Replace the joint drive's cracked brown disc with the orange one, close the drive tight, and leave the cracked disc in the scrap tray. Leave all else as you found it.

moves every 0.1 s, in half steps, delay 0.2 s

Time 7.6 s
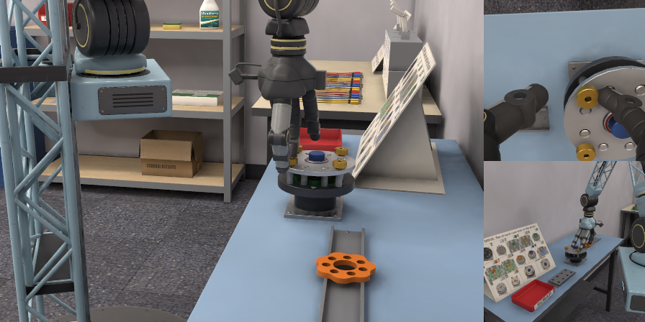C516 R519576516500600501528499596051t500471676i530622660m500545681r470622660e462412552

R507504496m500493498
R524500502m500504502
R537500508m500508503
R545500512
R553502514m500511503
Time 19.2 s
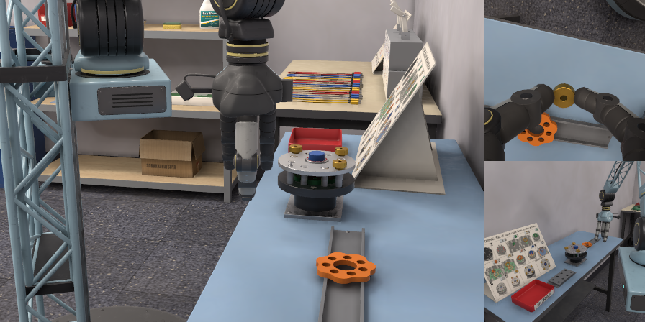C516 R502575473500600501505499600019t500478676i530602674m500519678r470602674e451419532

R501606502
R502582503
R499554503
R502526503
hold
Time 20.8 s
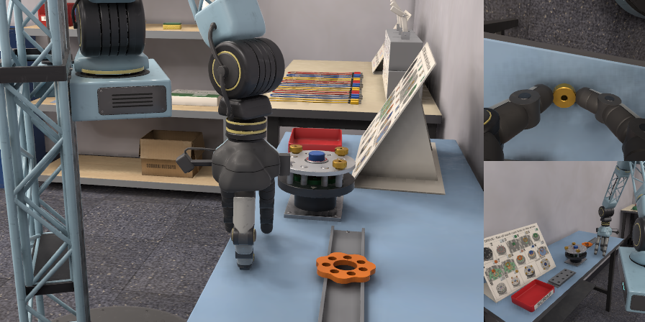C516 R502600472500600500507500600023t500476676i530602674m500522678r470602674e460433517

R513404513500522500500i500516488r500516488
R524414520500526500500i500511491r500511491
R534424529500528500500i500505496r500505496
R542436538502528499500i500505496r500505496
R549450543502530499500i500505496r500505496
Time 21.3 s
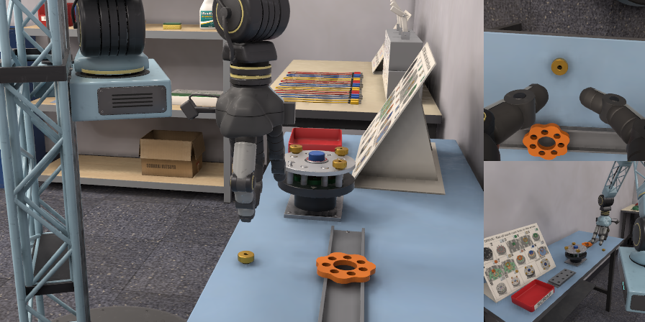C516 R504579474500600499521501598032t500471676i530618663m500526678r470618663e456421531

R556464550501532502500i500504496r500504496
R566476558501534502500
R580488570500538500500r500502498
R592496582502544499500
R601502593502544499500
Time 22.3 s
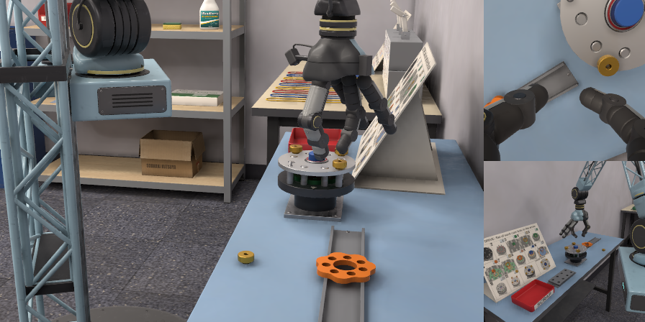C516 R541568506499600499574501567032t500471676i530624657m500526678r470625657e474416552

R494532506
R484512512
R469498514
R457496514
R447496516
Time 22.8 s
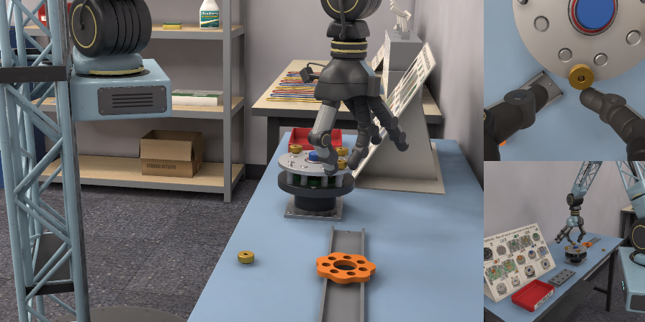C516 R544576511500600500578500563032t500471676i530624657m500526678r470625657e480419551

R443498518m500487497
R452502513m500478496
R469504503m500474495
R490504495m500480495
R508502490m500498500
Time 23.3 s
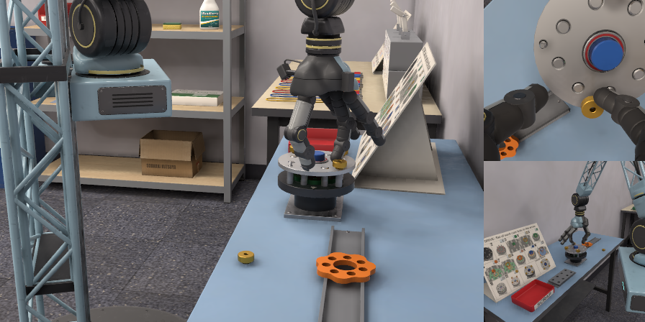C516 R534576516500600500578500563041t500471676i530624657m500536679r470625657e474415554

R527502486m500505502
R539502483m500508502
R547500481
R551500480m500512504
R544504487m500517506
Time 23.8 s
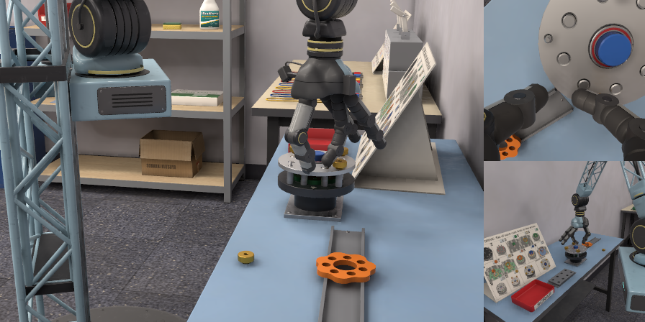C516 R536576513500600500578500563022t500471676i530624657m500516675r470625657e476417553

R533504496m500521507
R511502507m500520505
R491500512m500507501
R472498515m500497499
R457496514m500493498
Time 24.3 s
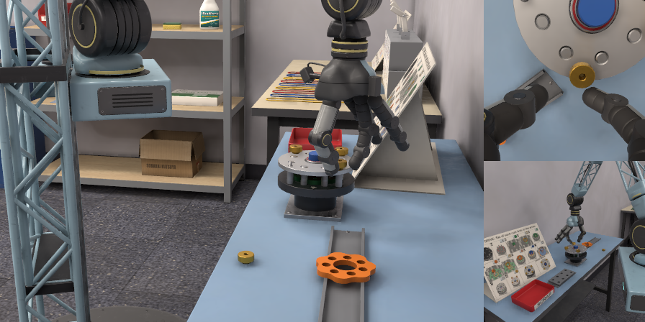C516 R545576511500600500578500563037t500471676i530624657m500532680r470625657e480420550

R451496516m500491498
R447496516m500484497
R453500512m500476496
R470502504m500473495
R487502501m500480495
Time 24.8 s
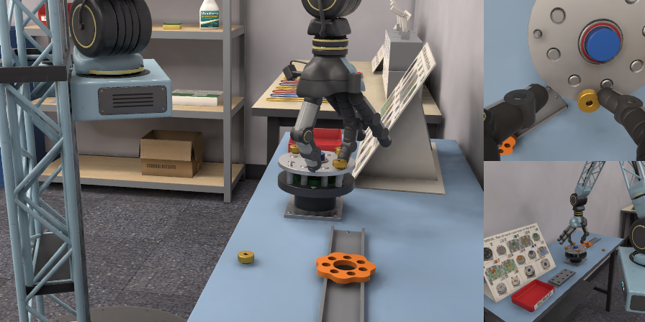C516 R536576515500600500578500563050t500471676i530624657m500544681r470625657e475416554

Rm500498500
R498500501m500506502
Rm500508502
hold
R503500498
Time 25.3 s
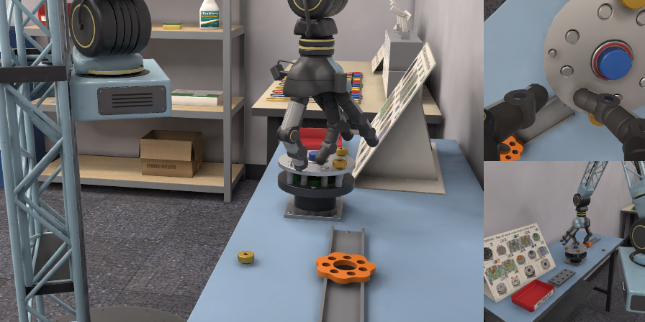C516 R532576516500600500578500563027t500471676i530624657m500521677r470625657e473415555

R507500493
R519502486m500501500
R533502485
R543500483
R554500477m500507503
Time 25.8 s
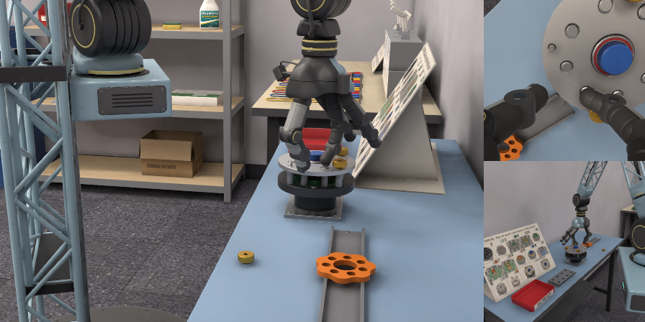C516 R534576515500600500578500563031t500471676i530624657m500526678r470625657e474416554

R551504480m500514505
R541506491m500519506
R523504503m500521506
R500502512m500517504
R481498514m500501500
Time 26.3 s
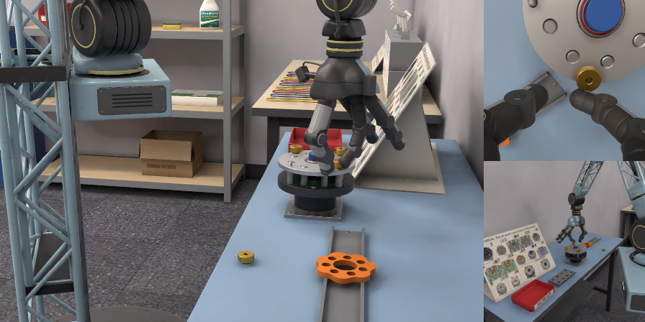C516 R544576510500600500578500563025t500471676i530624657m500520676r470625657e479419551

R464496515m500494499
R456494513
R448496515m500488497
R450498514m500480496
R460502508m500474495
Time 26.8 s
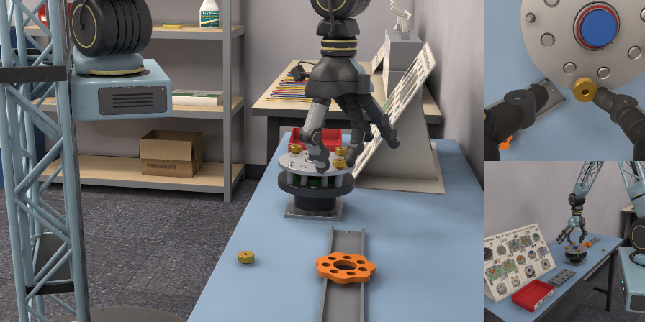C516 R540576513500600500578500563048t500471676i530624657m500542681r470625657e477417553

R480504498m500474494
R500504493m500490498
R517502490m500503501
R533500485m500507502
R543500483m500507502
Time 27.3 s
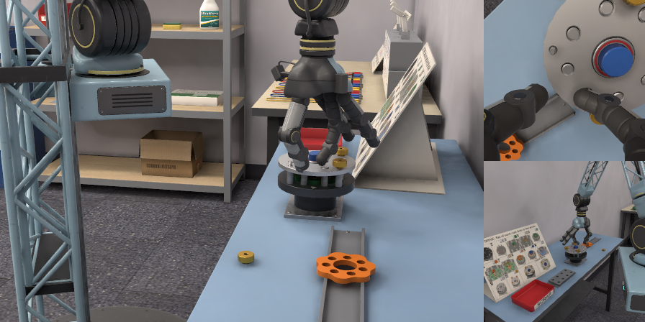C516 R533576515500600500578500563024t500471676i530624657m500519676r470625657e474415554

R551500480m500510503
R551504483m500516505
R541506491m500520506
R523504503m500522506
R500502512m500516504
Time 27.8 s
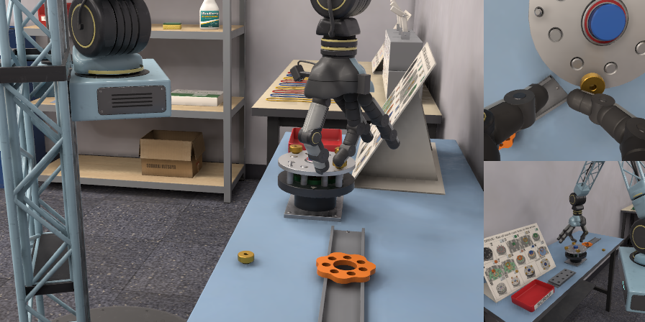C516 R542576510500600500578500563019t500471676i530624657m500514674r470625657e478419551

R481498514m500500501
R464496515m500494499
R454494514m500492498
R447496516m500488497
R448498515m500480496
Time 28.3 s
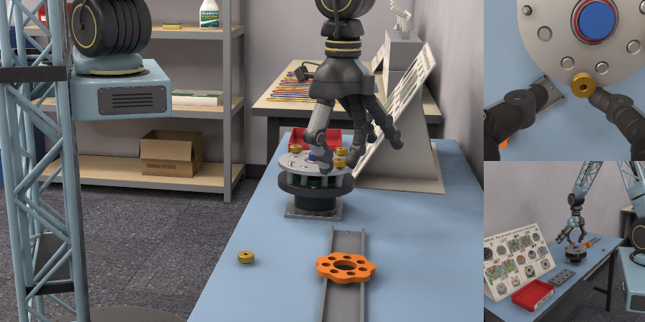C516 R542576513500600500578500563043t500471676i530624657m500537681r470625657e478418552

R460502508m500474495
Rm500475494
R500504493m500492498
R519502489m500503501
R533502485m500507502
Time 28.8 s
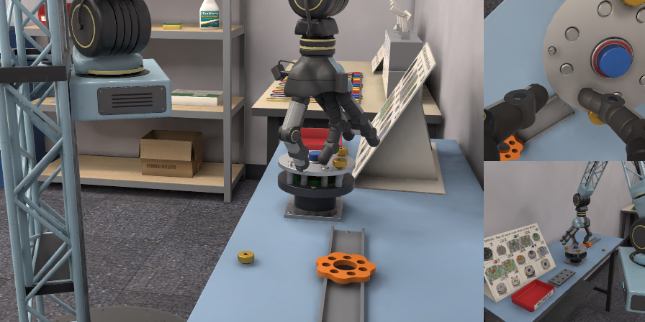C516 R532576515500600500578500563027t500471676i530624657m500521676r470625657e473415555

R543500483m500506502e519516481
R551500480m500510503
R550502481m500516505
R541506491m500520506
R523504503m500522507
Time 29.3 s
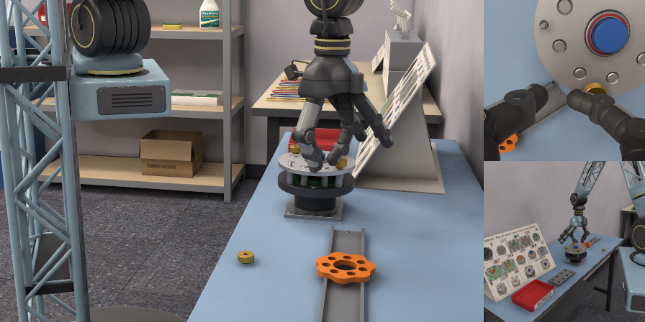C516 R539575512500600500578500563018t500471676i530624657m500512673r470625657e477418551

R501502513m500517504
R481498514m500501500
R463496513m500494498
R456496513m500492498
R449496517m500487497
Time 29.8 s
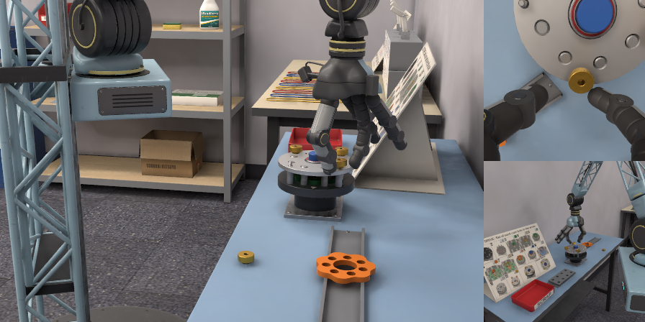C516 R543576512500600500578500563040t500471676i530624657m500535680r470625657e479419551

R449498517m500479496
R459502509m500473495
R478504502m500474495
Rm500492499
Rm500504501
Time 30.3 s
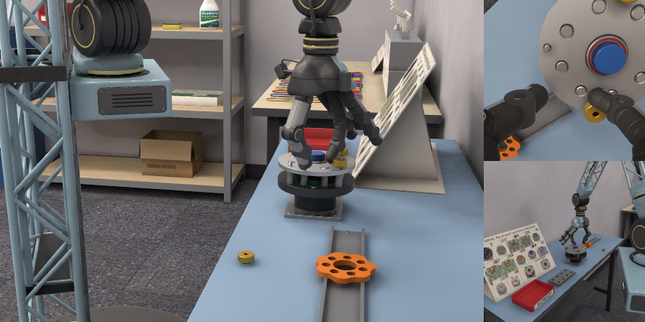C516 R533576516500600500578500563034t500471676i530624657m500528678r470625657e473415554

R498498501m500508502
hold
hold
R500500500
R502502496
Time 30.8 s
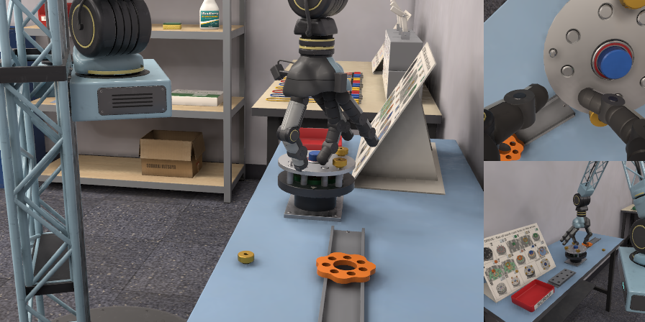C516 R532576516500600500578500563031t500471676i530624657m500525678r470625657e473415554

R509502492
R520502488
R535500484
R545500482
R555502476m500507502
